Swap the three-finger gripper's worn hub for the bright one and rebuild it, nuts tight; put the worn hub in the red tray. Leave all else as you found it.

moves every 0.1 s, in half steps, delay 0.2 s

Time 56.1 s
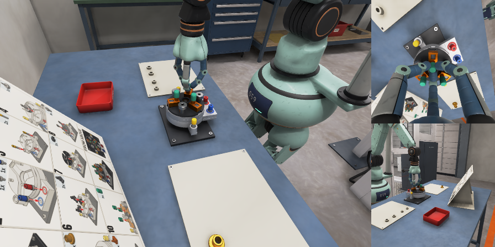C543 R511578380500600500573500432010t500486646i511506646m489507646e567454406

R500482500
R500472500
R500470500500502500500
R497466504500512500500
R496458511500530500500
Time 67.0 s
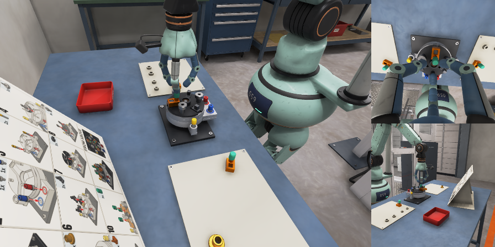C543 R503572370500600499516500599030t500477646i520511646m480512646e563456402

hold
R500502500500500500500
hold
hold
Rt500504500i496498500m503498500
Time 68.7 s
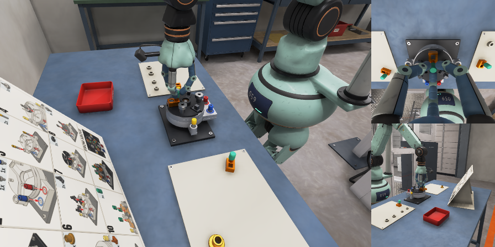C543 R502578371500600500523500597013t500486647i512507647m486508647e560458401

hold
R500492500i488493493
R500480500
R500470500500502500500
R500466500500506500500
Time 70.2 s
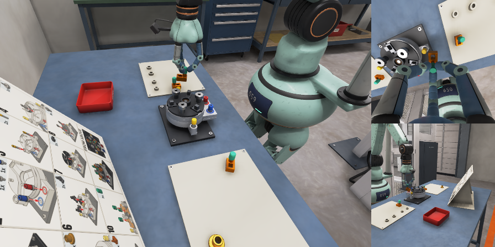C543 R508575402500600499559501581011t500487646i511506646m488507645e569452413

R518570574502530500500
R509566542502532500500
R503550517502524500500
R501532504502514500500
R500516500
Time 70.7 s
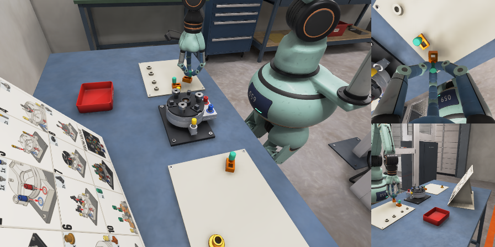C543 R513592425500600499580501560011t500487646i511506646m488507645e559456420

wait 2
Rt500507497i491495495m508495496
Rt500502499i497498499m503498499
Rt500499500i501501500m499501500
Rt500497500i503502500m497502500
Rt500495500i504503500m496503500
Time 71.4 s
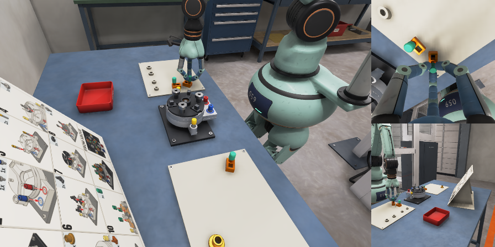C543 R513597426500600500583500555012t500487646i511506646m487507646e555458421

Rt500489500i510506500m490506500
Rm493504500
Ri506503501m495503501
hold
hold
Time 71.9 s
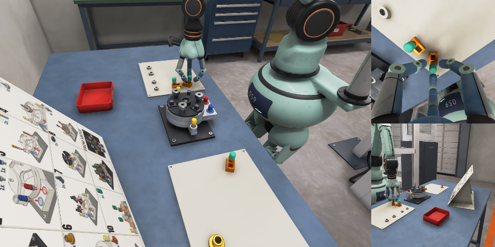C543 R513597426500600500583500555032t500476646i520512646m479512646e555458421

hold
R500498500
R500496500
R500484500
R500468498500496500500
R496448485500492500500
R492434466500492500500
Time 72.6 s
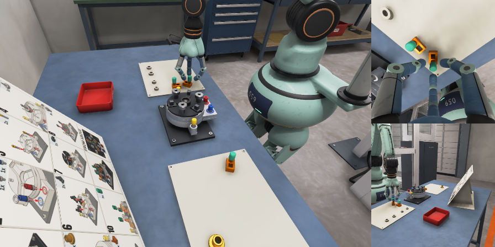C543 R513594426500600500583501556035t500474646i522512647m478513647e556458421

R481436432500490498500
R471446400500488498500
R466458382500490500500
R465464374498490500500
R467476376498490500500
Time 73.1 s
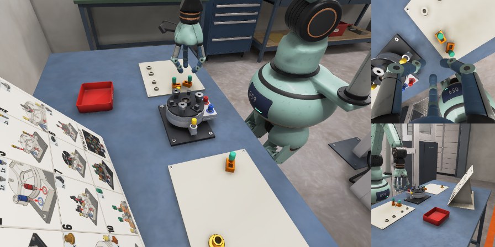C543 R509579409500600501578500563035t500474646i522512647m478513647e567452416

R469490387498490500500
R477518421498488500500
R488542461498490500500
R496544487498494500500
R499532496
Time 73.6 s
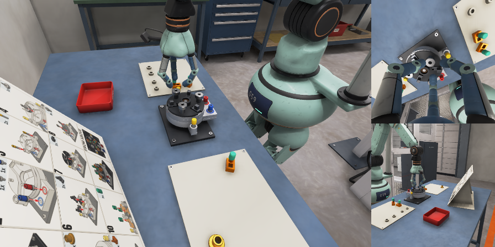C543 R502577381500600501571499571035t500474646i522512647m478513647e562456406

R500516500
hold
hold
R500500500
Rt500504501i495497500m504497500
hold
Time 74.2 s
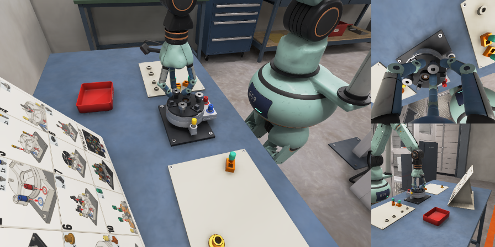C543 R501583380500600500570500572035t500474646i522512647m478513647e558459403

R500500500500498500500t500504500i495497499m504497500
R500500500500496500500t500506500i495497500m505498500
R500500500500496500500t500506500i495497500m505498500
Rt500505500i499500500m505498500
R500500500500496500500t500503498i495497497m505497498
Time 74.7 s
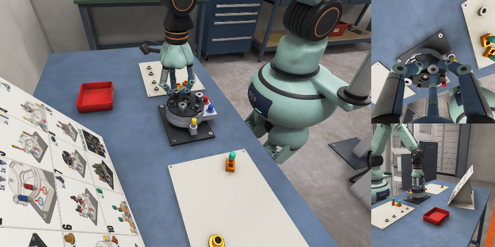C543 R501583380500600500568500573023t500480647i517509647m483510647e558459403

Rt500509495i487493492m512493493
R500502500500490500500t500514492i480488488m519489488
R500500500500450500500t500511494i484491491m515492491
R500500500500406500500t500511495
R500498500500386500500t500511495i485490492m516493492
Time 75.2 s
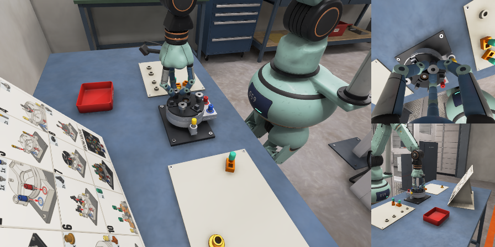C543 R501583380500600500561500579019t500483646i515509646m484508646e558459403

R500498500500382500500t500513494i484488490m518492490
R500500500500382500500t500515493i482487489m520491489
R500500500500380500500i481487488m521491488
R500498500500380500500
R500498500500382500500
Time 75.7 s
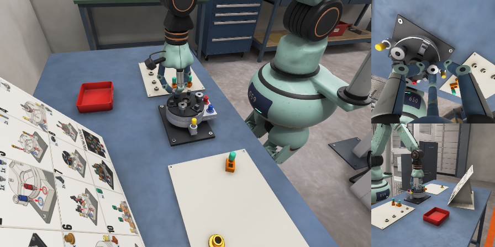C543 R501583380500600500461500592019t500483646i514509646m484508646e558459403

R500500500500382500500
R500500500500382498500
R500500502500380498500
R500500502500382500500
R500500500500384500500
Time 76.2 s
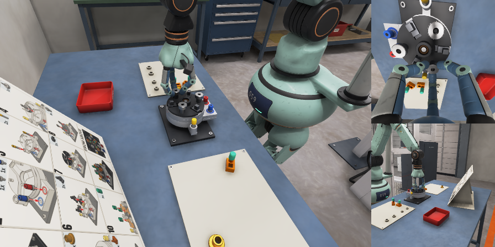C543 R501583380500600500400500505019t500483646i514509646m484508646e558459403

R500500500500382500500i482487488m522492488
R498500502500380500500
R498500502500382500500
R498500500500382500500
R500500500500382500500
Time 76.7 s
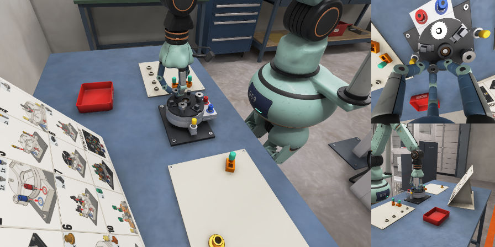C543 R501583380500600500451500413019t500483646i515508646m485509646e558459403

R500500500500380500500
R500500500500382500500
R498500500500382500500
R498500500500382500500
R500500500500384500500
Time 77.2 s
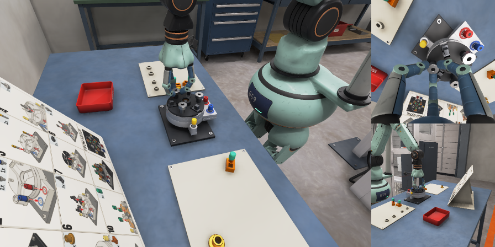C543 R501583380500600500557500418019t500483646i515508646m485509646e558459403

R500500500500390502500
R500500500500432502500
R500500500500474500500
hold
R500500500500500500500t500510495i486491492m514494493
